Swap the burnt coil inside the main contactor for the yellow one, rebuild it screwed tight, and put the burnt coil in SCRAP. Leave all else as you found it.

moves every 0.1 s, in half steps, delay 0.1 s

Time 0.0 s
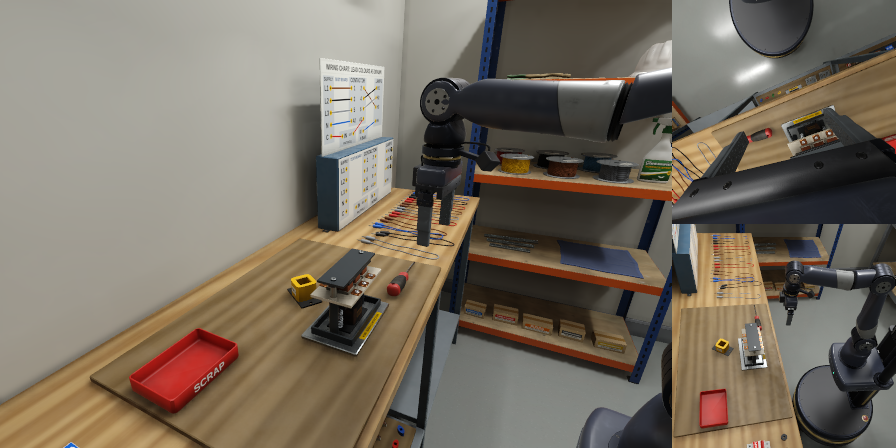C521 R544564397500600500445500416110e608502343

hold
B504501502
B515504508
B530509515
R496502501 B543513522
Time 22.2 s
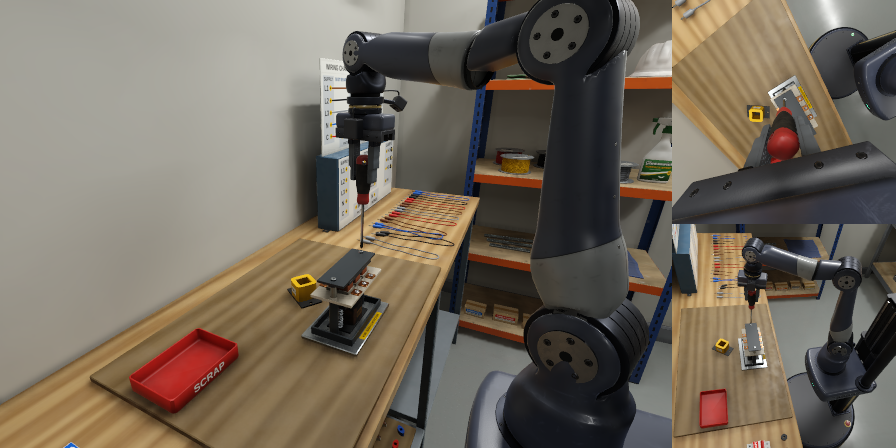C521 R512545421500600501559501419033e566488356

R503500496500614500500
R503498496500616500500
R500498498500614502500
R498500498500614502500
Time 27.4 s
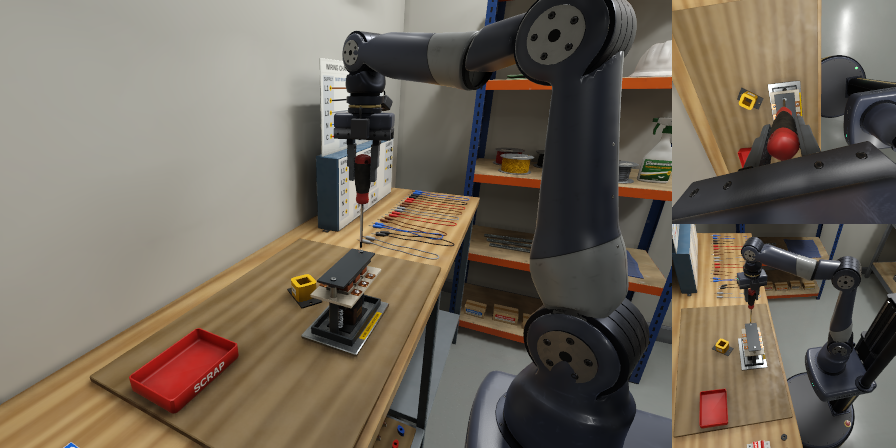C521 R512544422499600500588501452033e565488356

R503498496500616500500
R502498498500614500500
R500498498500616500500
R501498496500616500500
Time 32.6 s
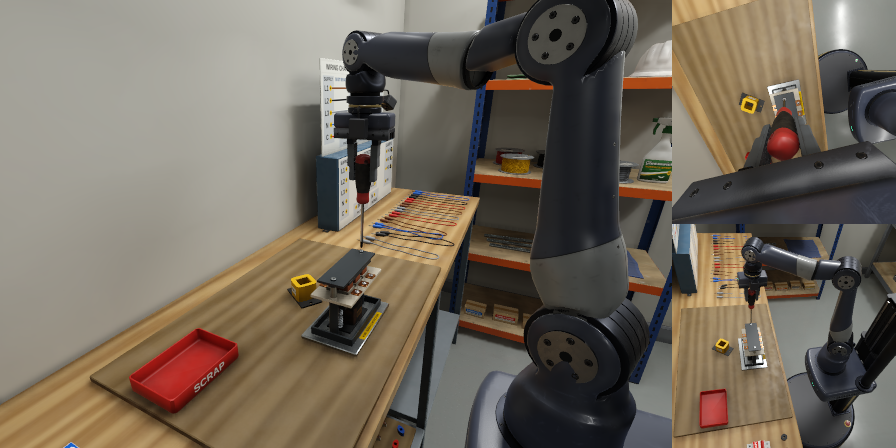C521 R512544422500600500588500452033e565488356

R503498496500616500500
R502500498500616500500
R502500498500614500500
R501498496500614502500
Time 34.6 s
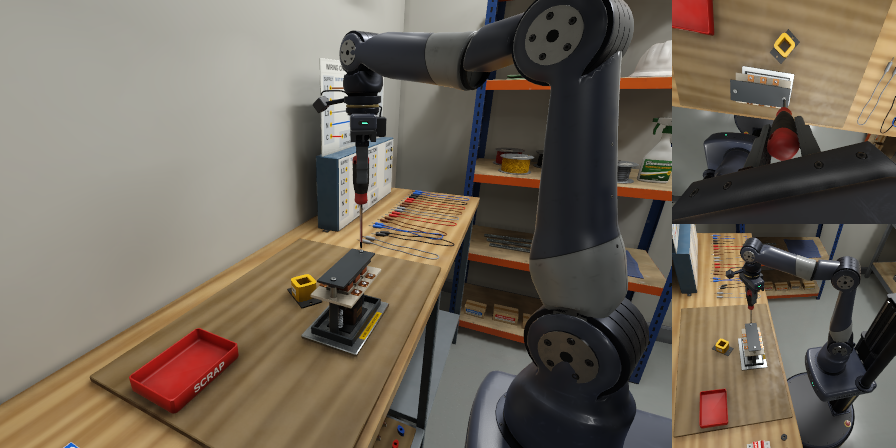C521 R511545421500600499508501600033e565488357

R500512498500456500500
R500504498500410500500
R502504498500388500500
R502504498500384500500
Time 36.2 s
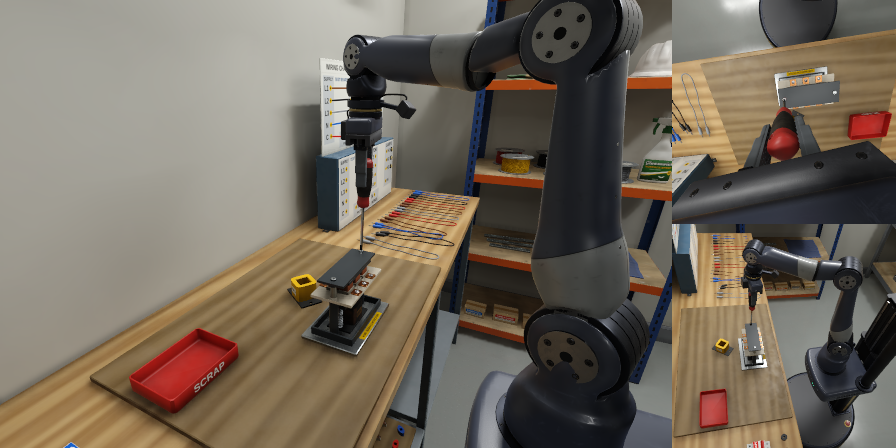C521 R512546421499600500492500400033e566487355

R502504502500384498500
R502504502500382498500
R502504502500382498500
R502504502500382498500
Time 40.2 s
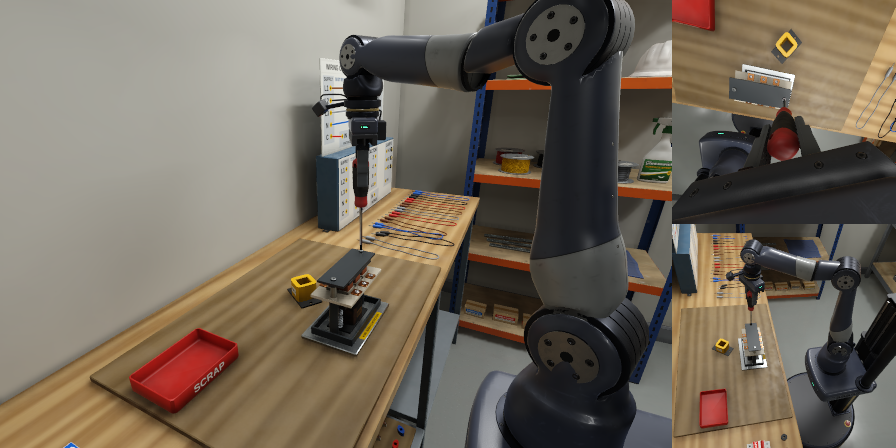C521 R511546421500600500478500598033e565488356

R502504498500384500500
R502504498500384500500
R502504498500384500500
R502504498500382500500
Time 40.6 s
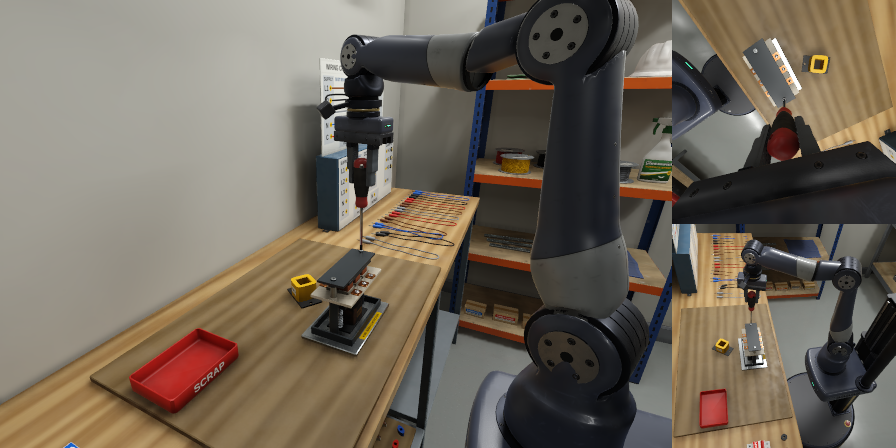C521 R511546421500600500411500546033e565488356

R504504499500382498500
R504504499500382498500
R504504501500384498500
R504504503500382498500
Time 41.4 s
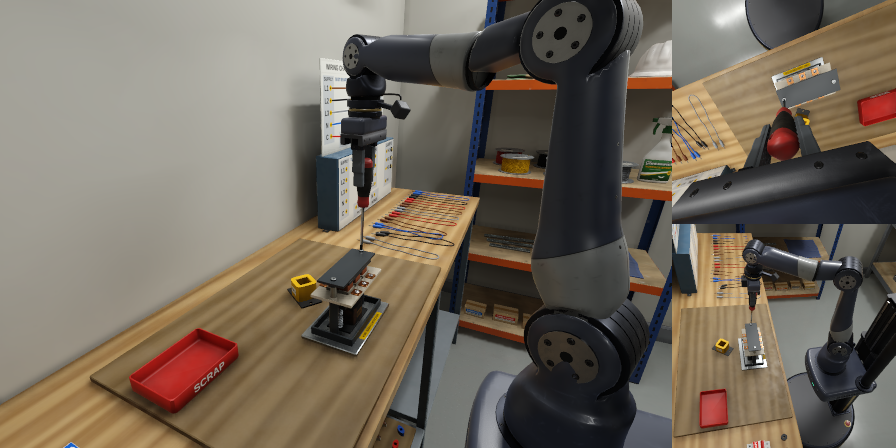C521 R512546421499600501470500405033e566487355

R502504502500382498500
R501504504500382498500
R501504504500390498500
R502504502500430500500
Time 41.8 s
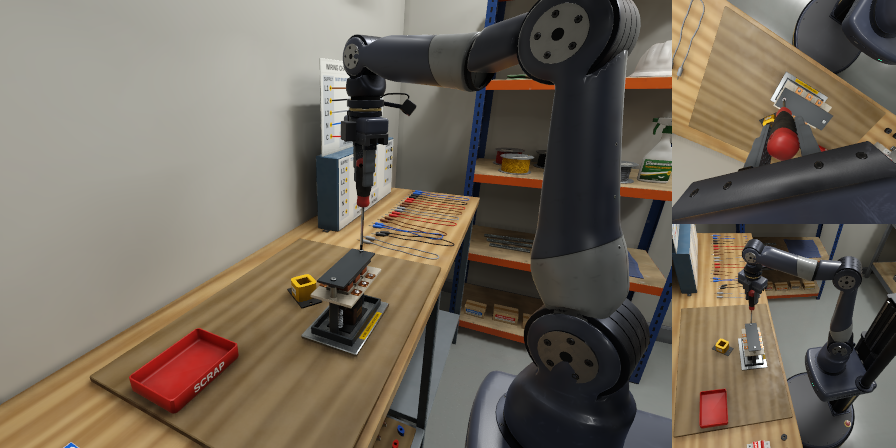C521 R512546421499600500552500415033e566488356

hold
hold
hold
R502490500
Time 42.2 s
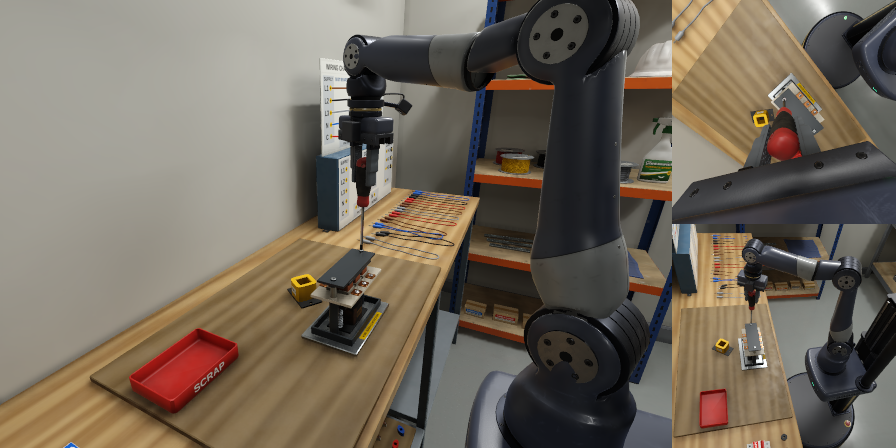C521 R512546421499600500561500421033e566488356

R500478500500502500500
R497480493502524500500
R494490485500550500500
R490494476500578500500
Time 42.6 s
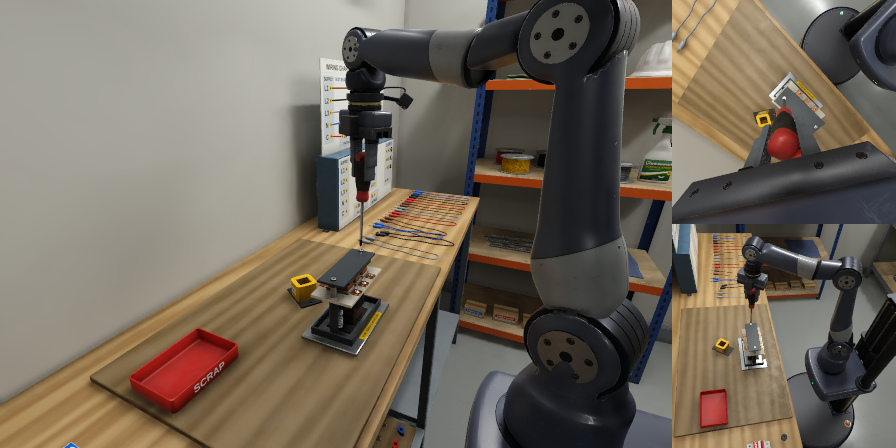C521 R511543421499600501550501413033e566488356

R487494471500596500500
R485492469500606500500
R485492469498610500500
R485492469498612500500
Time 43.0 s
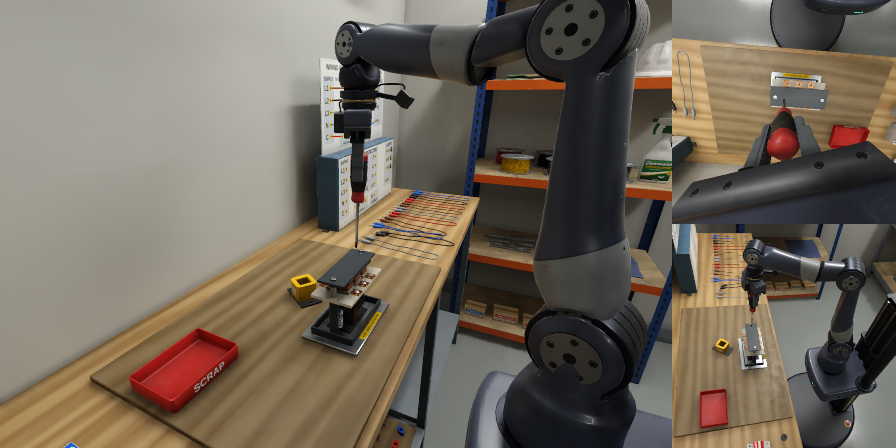C521 R508541413500600500469501405033e566487353

R485494469500608500500
R485494469500610500500
R485492469500610502500
R485492469500610502500
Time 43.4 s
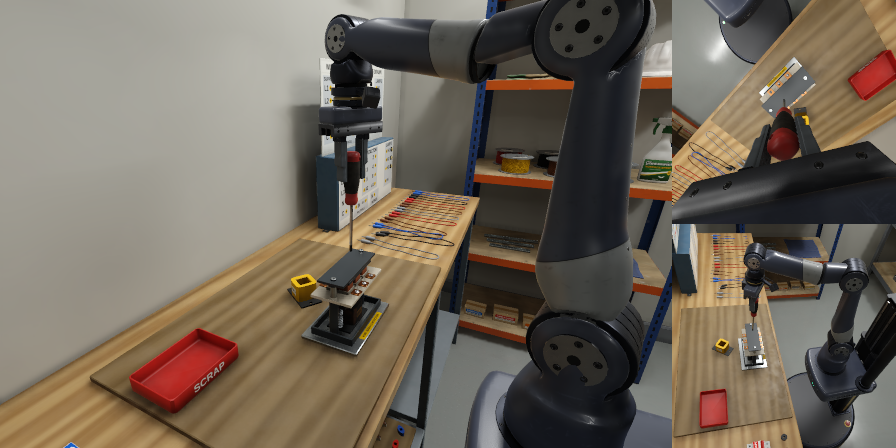C521 R504540407500600500409500458033e567487350

R485494469500612500500
R485494469500610500500
R485492469500608500500
R487492469500608500500
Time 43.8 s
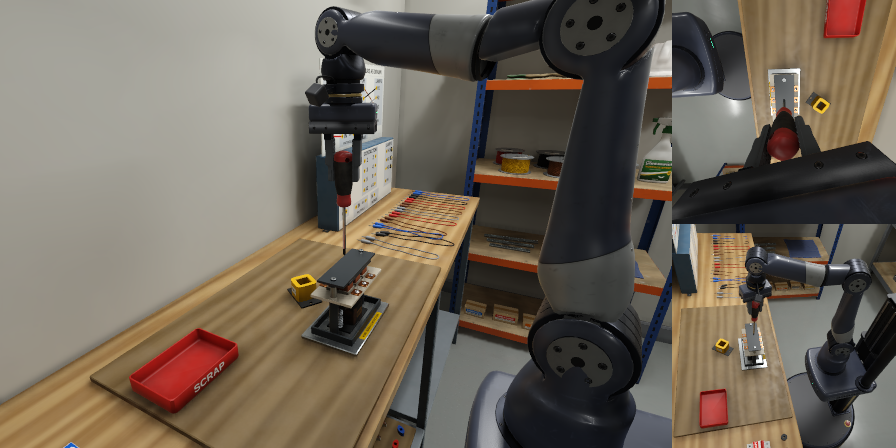C521 R501539401501600500405501530033e567486349

R485494469500610502500
R487494471500604502500
R488494474500592500500
R491496482500568500500
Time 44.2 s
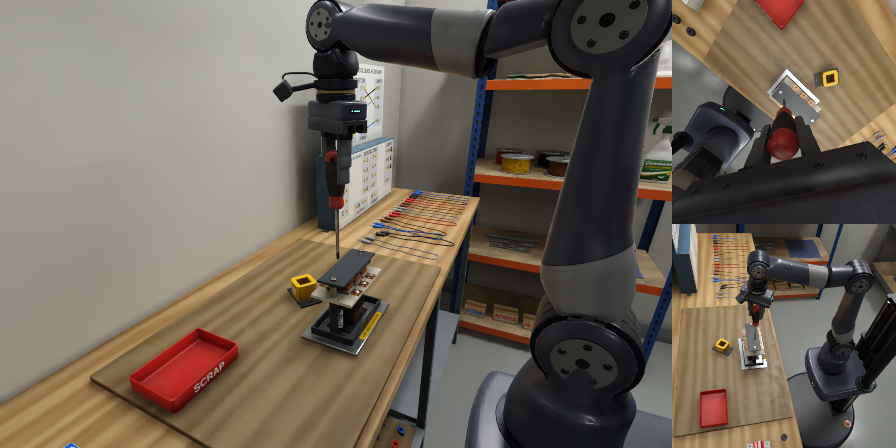C521 R497538393500600500462500593033e568486347

R496496489500542500500
R499498496498522500500
hold
hold
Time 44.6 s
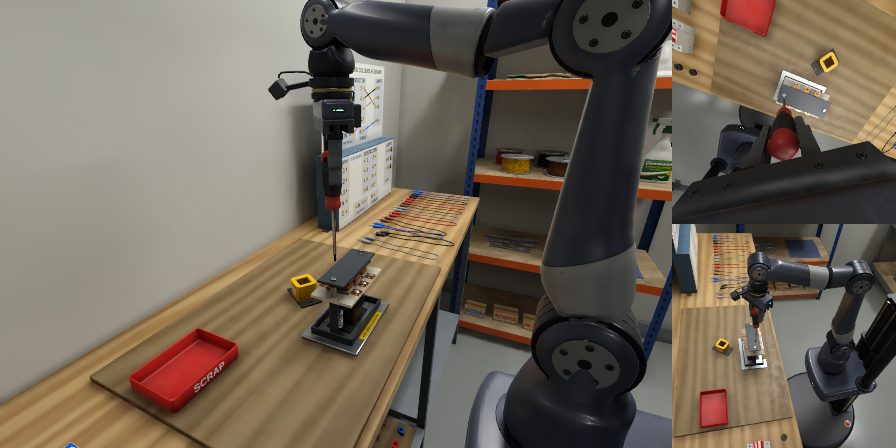C521 R497537392501600499482501598033e567486347

R502498500
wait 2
R500514500502500500500
R498530500
R498534500
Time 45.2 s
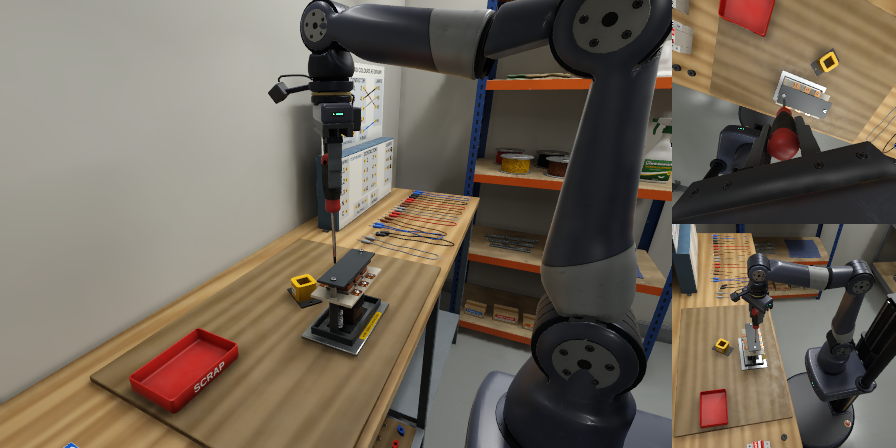C521 R496541392500600500482500598033e568486347

R498532500
R500528500
R500522500500492502500
R502512498500452502500
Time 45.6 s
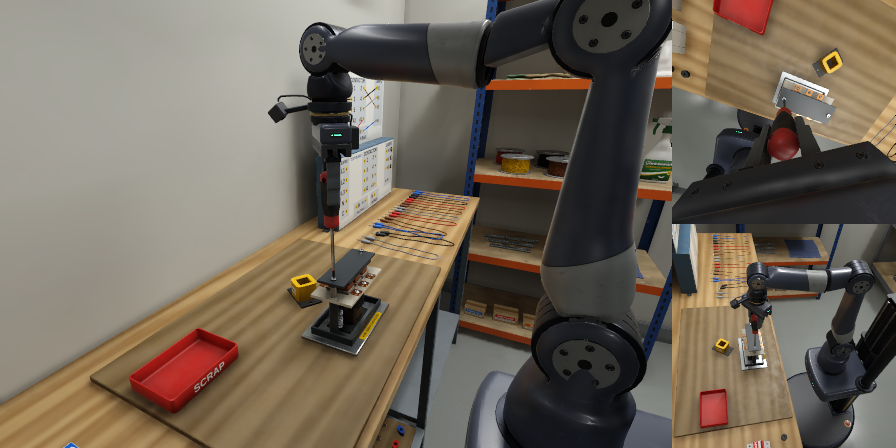C521 R496547392500600500479500598033e568486347

R502506498500408500500
R500506498500388500500
R500504498500386500500
R502504498500384500500
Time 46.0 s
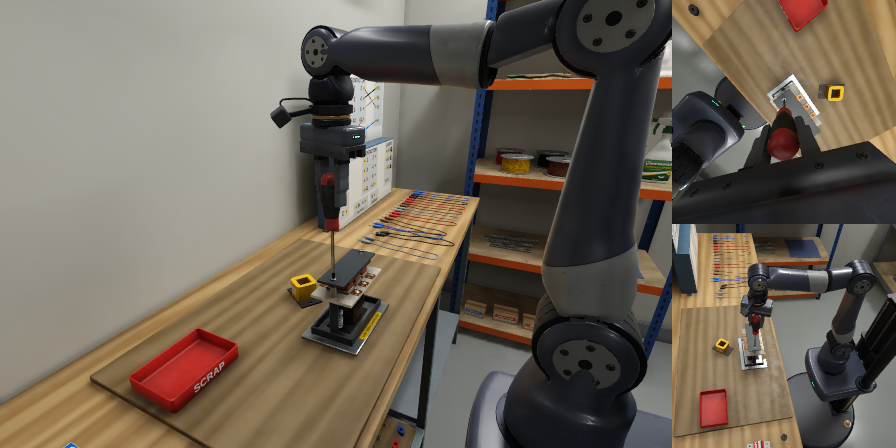C521 R496547391500600500418500557033e568486346

R502504498500382500500
R502504500498386500500
R502504500498386500500
R502504500500384500500
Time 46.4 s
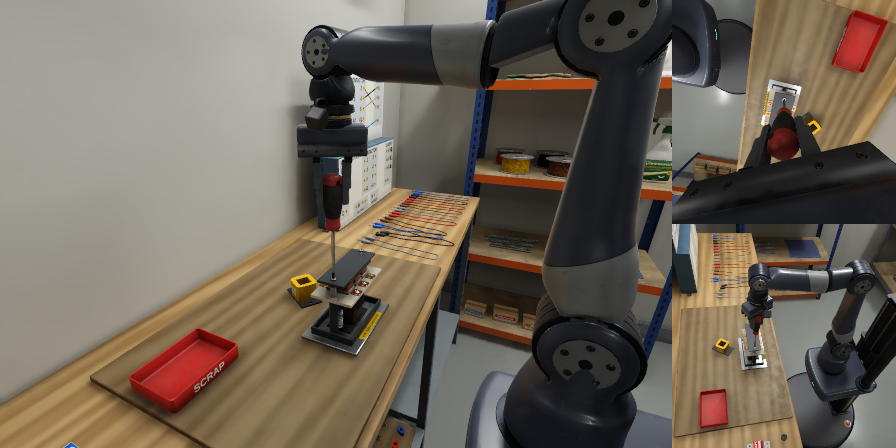C521 R496547391500600500403500474033e568486346

R502504498500382500500
R502504500500382500500
R502504500498384500500
R502504500498384498500
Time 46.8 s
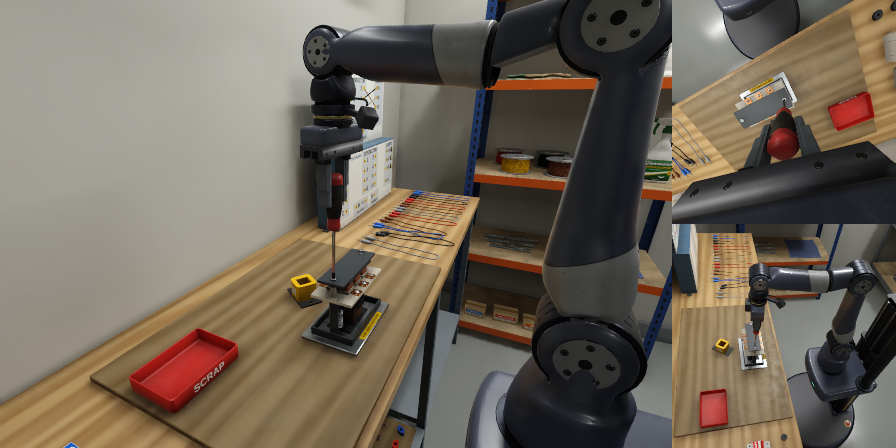C521 R497547391500600500459500409033e569486346

R502504500500384498500
R504504501498382500500
R504504503498386500500
R502504502500384498500
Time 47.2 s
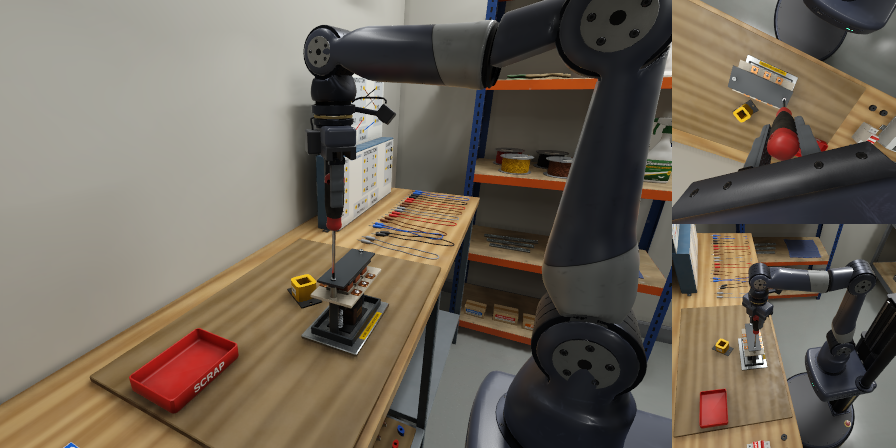C521 R497547392499600500534501406033e569486346

R500504502500386498500
R500504502500382498500
R502504502500382498500
R502504500500384498500
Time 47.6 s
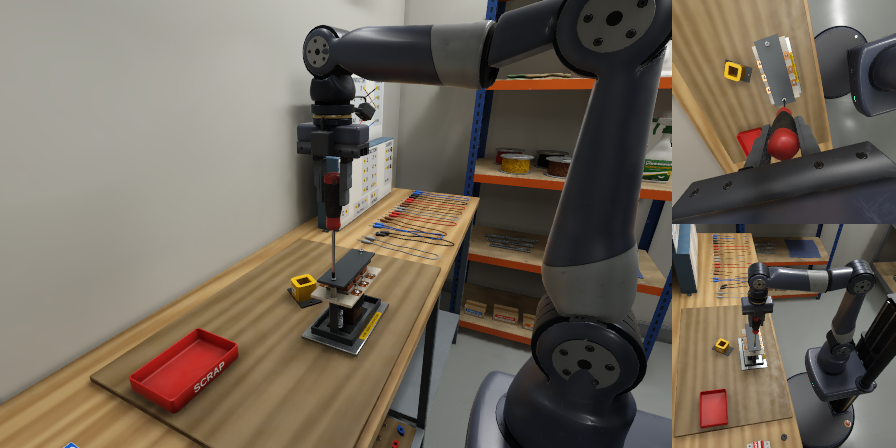C521 R497547392499600500597501476033e568486346

R500504500500394498500
R500504500500432498500
R502504502
hold
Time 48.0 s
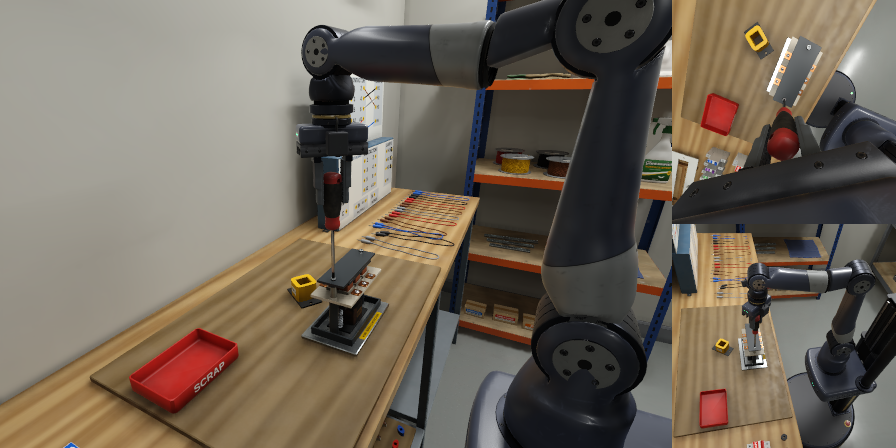C521 R496547392500600500596500526033e568486347

hold
R502494500
R502486500500508500500
R504486501500548500500
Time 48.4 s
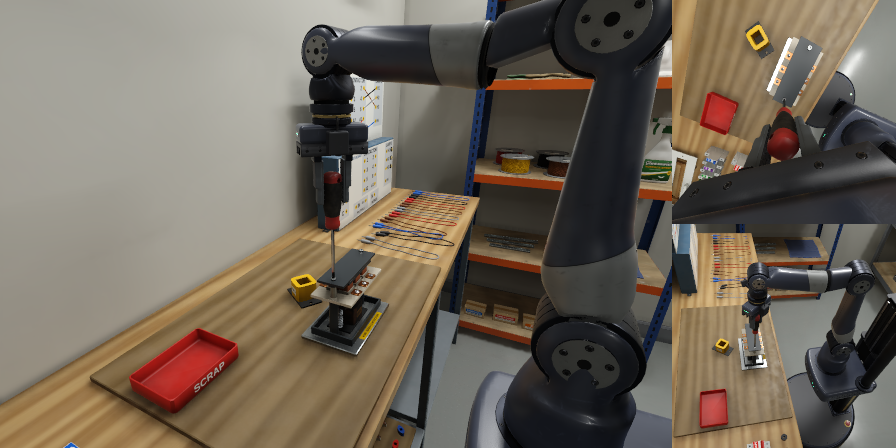C521 R496546392500600500597500524033e568486347

R504494501500592500500
R504498501500610500500
R502498498500612500500
R502498498500614500500
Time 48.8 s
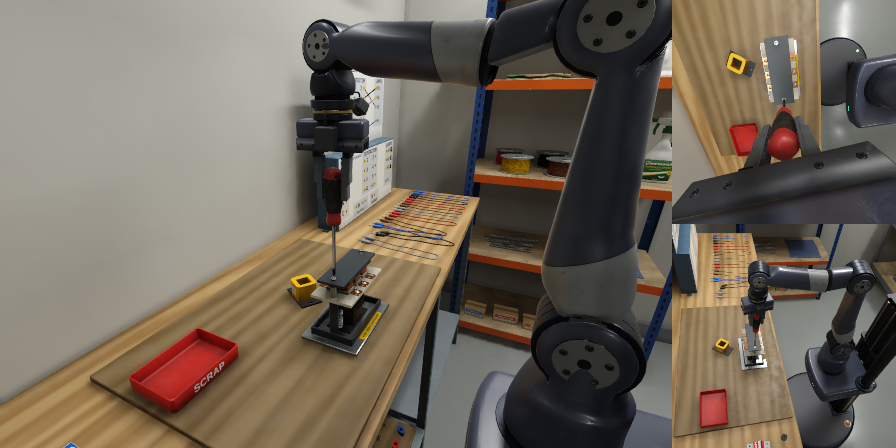C521 R497545392500600500587500450033e568486346

R502498498500616500500
R502500498498614500500
R502500498498616500500
R500500498500616500500
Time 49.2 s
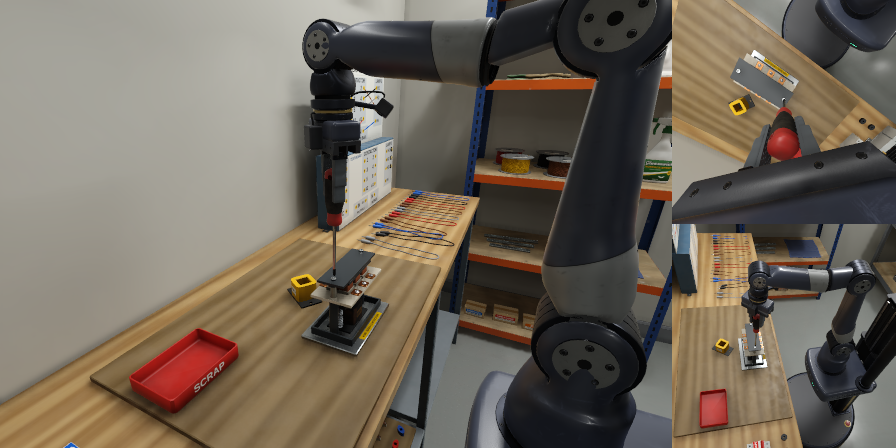C521 R497545391500600500517500401033e568486346

R500498498500614500500
R500498498500616500500
R500498500500616500500
R498500500500616500500
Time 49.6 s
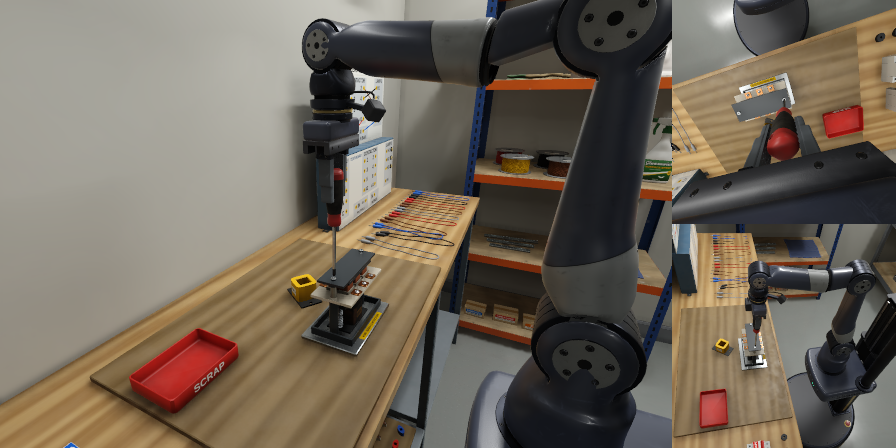C521 R497545391500600500445500416033e568486346

R498500500500616500500
R500498500500616500500
R500498500500616500500
R500500500502616500500
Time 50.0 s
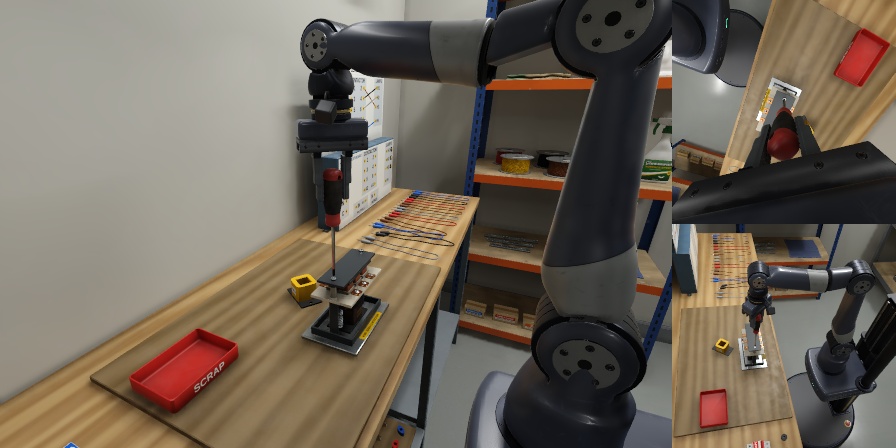C521 R496545391500600500400500499033e568486347

R500500502502616500500
R500498502500614502500
R500498502500614502500
R500498502500616500500
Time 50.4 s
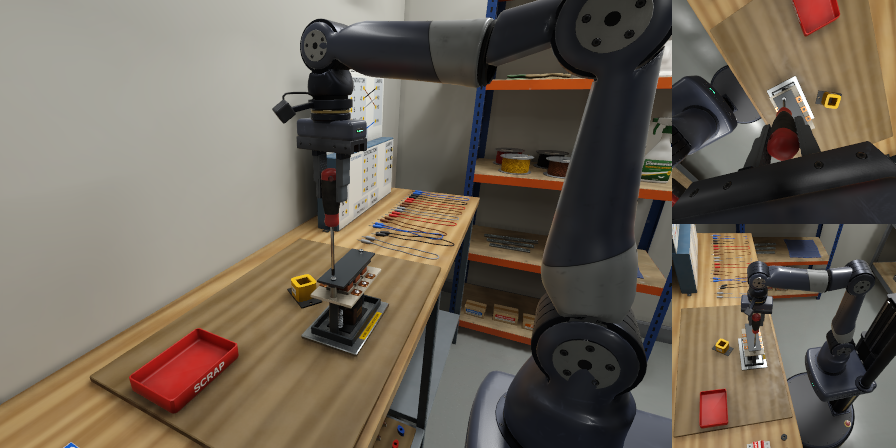C521 R496545391500600500436500576033e568486347

R502500502500606500500
R502510500500566500500
R502516500500514500500
R500512500500456500500
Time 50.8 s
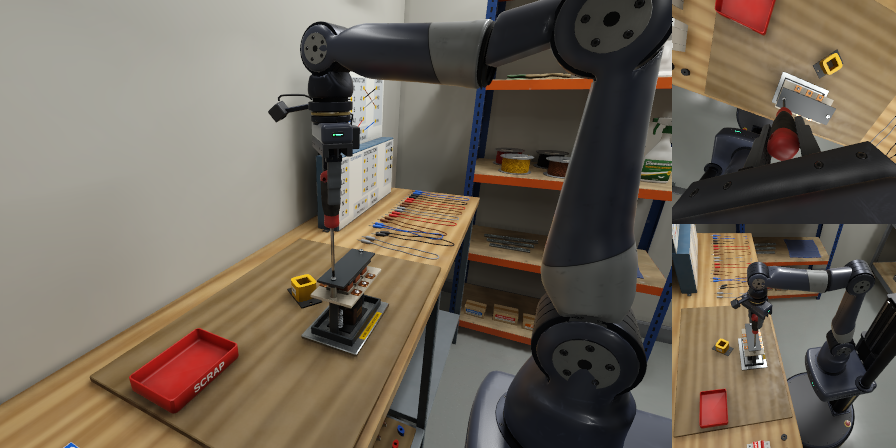C521 R496547391500600500479500598033e568486347

R500504498500410500500
R500504498500388500500
R502504498500382500500
R502504498498384500500
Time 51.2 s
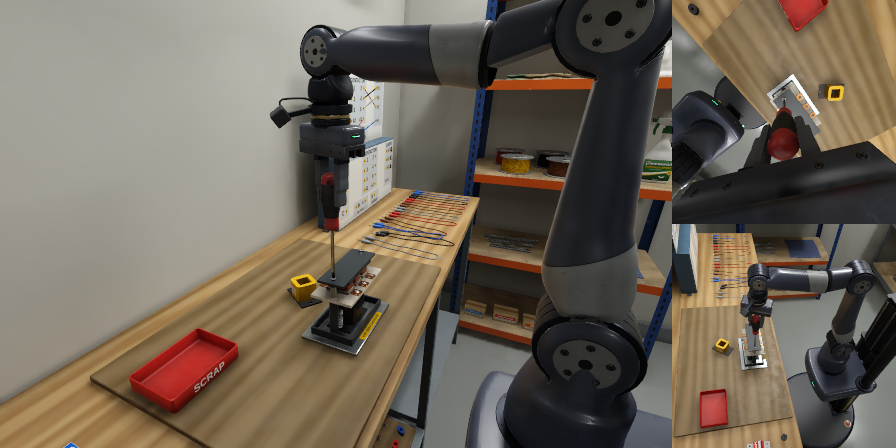C521 R496547391500600501418500557033e568486346

R502504498498382500500
R502504498498384500500
R502504498498382500500
R502504500498382500500
